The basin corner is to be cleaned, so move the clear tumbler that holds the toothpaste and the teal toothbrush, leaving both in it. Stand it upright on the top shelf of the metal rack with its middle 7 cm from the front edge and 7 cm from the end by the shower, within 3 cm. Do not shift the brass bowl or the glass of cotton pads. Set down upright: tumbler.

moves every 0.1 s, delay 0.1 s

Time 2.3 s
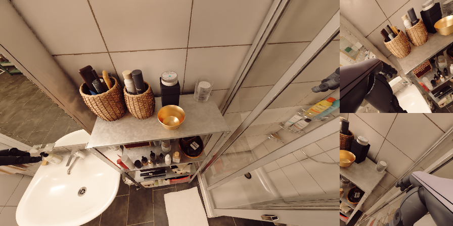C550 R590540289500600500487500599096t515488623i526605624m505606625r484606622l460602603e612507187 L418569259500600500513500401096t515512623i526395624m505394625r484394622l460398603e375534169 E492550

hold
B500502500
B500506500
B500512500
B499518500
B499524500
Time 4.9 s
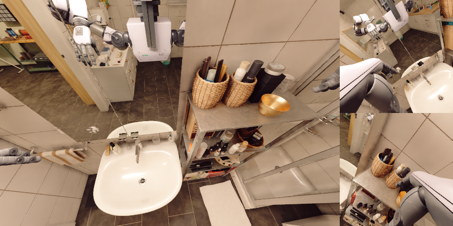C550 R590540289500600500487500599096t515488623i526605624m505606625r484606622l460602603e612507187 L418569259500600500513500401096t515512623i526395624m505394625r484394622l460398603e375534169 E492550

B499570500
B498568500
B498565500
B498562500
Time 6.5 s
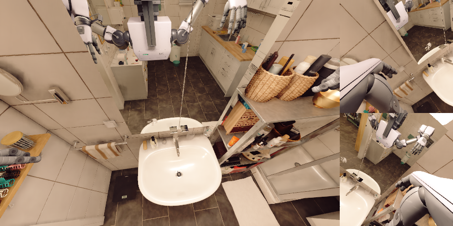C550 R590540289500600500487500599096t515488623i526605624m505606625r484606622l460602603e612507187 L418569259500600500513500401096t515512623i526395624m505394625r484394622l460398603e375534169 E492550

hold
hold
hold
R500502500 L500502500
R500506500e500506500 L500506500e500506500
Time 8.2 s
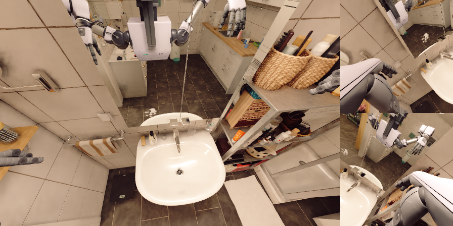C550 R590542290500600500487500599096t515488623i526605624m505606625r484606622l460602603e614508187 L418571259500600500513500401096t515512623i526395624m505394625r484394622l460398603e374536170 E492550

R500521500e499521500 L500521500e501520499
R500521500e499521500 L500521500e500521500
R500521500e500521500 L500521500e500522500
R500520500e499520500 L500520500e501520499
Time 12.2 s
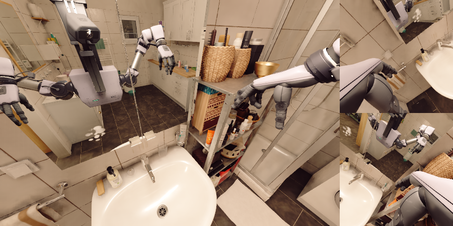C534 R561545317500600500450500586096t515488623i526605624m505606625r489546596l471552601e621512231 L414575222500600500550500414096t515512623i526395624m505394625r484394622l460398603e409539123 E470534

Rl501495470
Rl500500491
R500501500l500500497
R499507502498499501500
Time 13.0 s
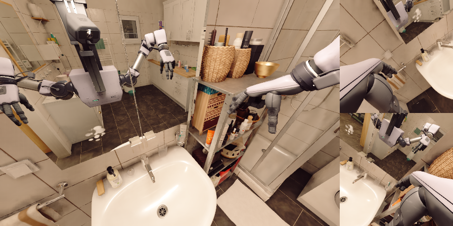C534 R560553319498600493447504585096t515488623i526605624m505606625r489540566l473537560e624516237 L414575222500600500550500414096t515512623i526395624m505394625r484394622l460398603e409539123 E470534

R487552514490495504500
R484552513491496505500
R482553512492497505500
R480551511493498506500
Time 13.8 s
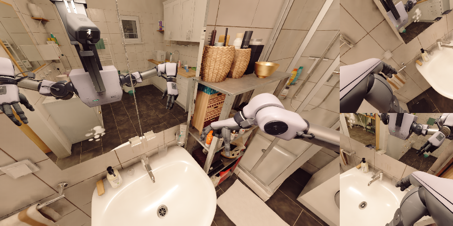C534 R544595328480593469439513578096t515488623i526605624m505606625r489540566l473537560e635561276 L414575222500600500550500414096t515512623i526395624m505394625r484394622l460398603e409539123 E470534

R470544509497508513500e488570515
R469540510497511514500e484584511 Le499502500
R471534510497513514500
R476529511497514513500
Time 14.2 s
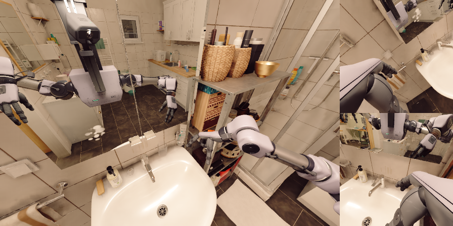C534 R531612332460586468448507585096t515488623i526605624m505606625r489540566l473537560e631590283 L414574222500600500550500414096t515512623i526395624m505394625r484394622l460398603e410539123 E470535

R480527511497514512500
R484522511497515511500
R486520511496516511500
R489518511497516510500
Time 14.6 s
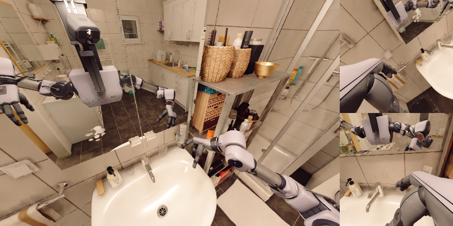C534 R522622337439575474465504594096t515488623i526605624m505606625r489540566l473537560e621617280 L414575222500600500550500414096t515512623i526395624m505394625r484394622l460398603e409539123 E470534

R492518512497517510500
R494516512497517510500
R497516512496518509500
R499515511497518508500
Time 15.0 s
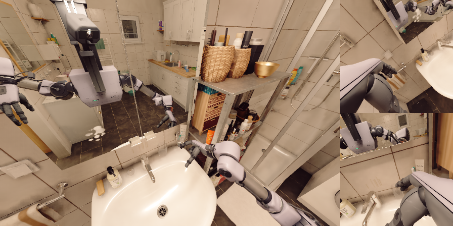C534 R518629342425564487488505599096t515488623i526605624m505606625r489540566l473537560e612634273 L414575222500600500550500414096t515512623i526395624m505394625r484394622l460398603e409539123 E470534

R500515511497517508500
R502516511497518508500
R504516511497518507500
R506516511497518507500
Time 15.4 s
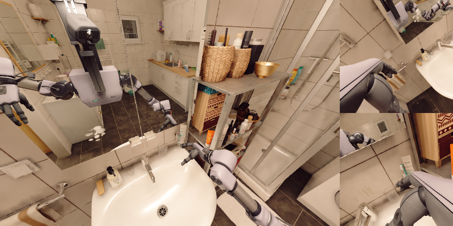C534 R518635348417555504512510599096t515488623i526605624m505606625r489540566l473537560e601646265 L414575222500600500550500414096t515512623i526395624m505394625r484394622l460398603e409539123 E470534

R507516511497519507500
R508516510498519506500
R509515508498519505500
R510516508498519505500
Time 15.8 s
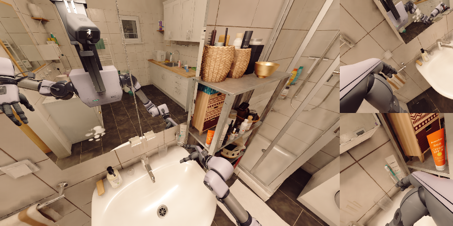C534 R521641353416548525536516592096t515488623i526605624m505606625r489540566l473537560e591654256 L414575222500600500550500414096t515512623i526395624m505394625r484394622l460398603e409539123 E470534

R511515508499519504500
R511516508500519503500
R512515507500519503500
R512514507501519502500
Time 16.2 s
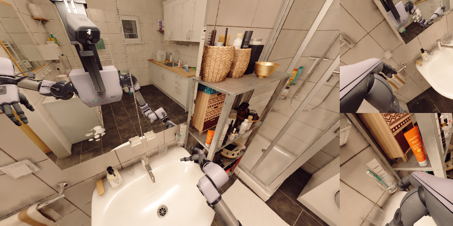C534 R526648357423544546558520579096t515488623i526605624m505606625r489540566l473537560e581659249 L414575222500600500550500414096t515512623i526395624m505394625r484394622l460398603e409539123 E470534

R512513507502520501500
R510512507503520501500
R509510508505520500500
R507507510507518498500
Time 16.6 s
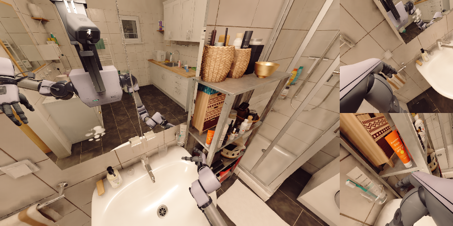C534 R532653360438540567577520560096t515488623i526605624m505606625r489540566l473537560e571662244 L414575222500600500550500414096t515512623i526395624m505394625r484394622l460398603e409539123 E470534

R504505512508517496500
R500501515510515495500
R498498516510512494500
R497496514509507494500
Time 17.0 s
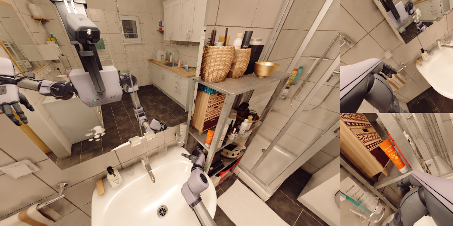C534 R534654366457534584590508543096t515488623i526605624m505606625r489540566l473537560e562662244 L414575222500600500550500414096t515512623i526395624m505394625r484394622l460398603e409539123 E470534

R497496511507505495500
R498498507
hold
hold
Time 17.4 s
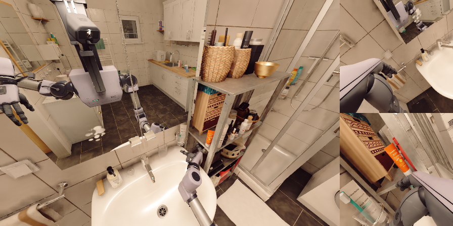C534 R533652370464530589593500537096t515488623i526605624m505606625r489540566l473537560e558661248 L414575222500600500550500414096t515512623i526395624m505394625r484394622l460398603e409539123 E470534

hold
R498500506
R495500514
R491499524501500500500
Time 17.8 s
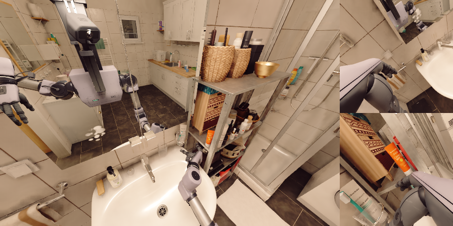C534 R532653372464530589593500537096t515488623i526605624m505606625r489540566l473537560e558661249 L414575222500600500550500414096t515512623i526395624m505394625r484394622l460398603e409539123 E470534

R488500530 L500500500
R487500533
R487500532t500502501i500499501m500498500
R489500527t500505501i500495501m500495500
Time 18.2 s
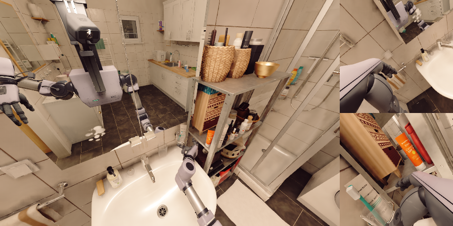C534 R528653384464529589593500537096t515488623i526605624m505606625r489540566l473537560e554657259 L414575222500600500550500414096t515512623i526395624m505394625r484394622l460398603e409539123 E470534

R491500522t500504501m500495500
R492500520t500505501i500497500m500495500
R492500520i500501499m500496500
R492499518500499500500t500503500i500503498
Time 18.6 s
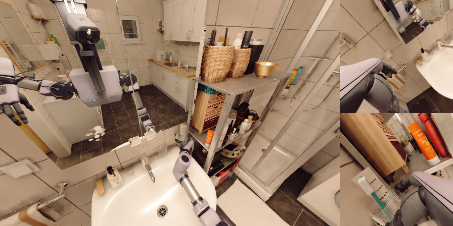C534 R524653394464529589593500537089t515493624i525596627m505600625r489540566l473537560e549653269 L414575222500600500550500414096t515512623i526395624m505394625r484394622l460398603e409539123 E470534

R494500515
R497501508
hold
Rt500505501i501506498m500497500r500500499
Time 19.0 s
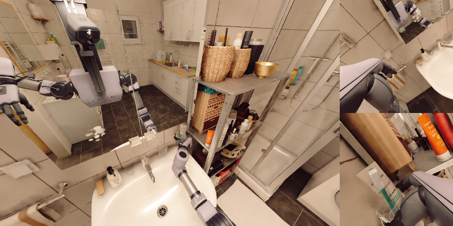C534 R522652399464529589593500538086t515496624i525595627m505598625r489540566l473537560e547649274 L414575222500600500550500414096t515512623i526395624m505394625r484394622l460398603e409539123 E470534

Rt500502500i501507498m500499500r500500499
R500500500t500505500i500504498m500496500r500501500
Rm500495500r500500501
Rt500504500m500495500
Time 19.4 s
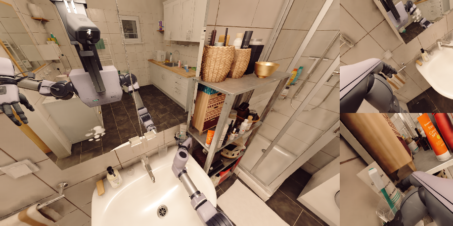C534 R522653399464529589592500538081t515500625i525597627m505595625r489540566l473537560e547649274 L414575222500600500550500414096t515512623i526395624m505394625r484394622l460398603e409539123 E470534

Rt500504500i500503498m500495500
Rt500504500i500504498m500495500
Rt500504500i501507498m500495500
Rt500499500i501509498m500495500
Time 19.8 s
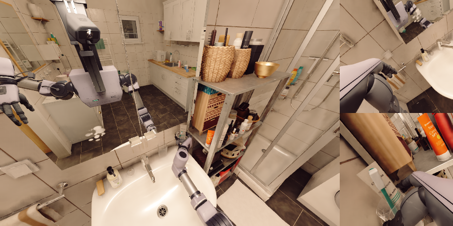C534 R522653399464529589592500538073t515504624i525595627m505588625r489540567l473537560e547649274 L414575222500600500550500414096t515512623i526395624m505394625r484394622l460398603e409539123 E470534

Rm500495500
Rm500495500
Rt500507500i500498500m500497499r500500499
Rt501522499i499490503m500492499r500500497l500500498
